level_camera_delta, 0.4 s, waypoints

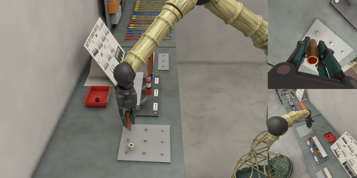R -62 774 875, 0 100 0, 97 0 25, 25. Base. Camera 879, -3 58 82, 100 5 0

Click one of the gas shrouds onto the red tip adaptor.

R518401533500455501475 B500500500
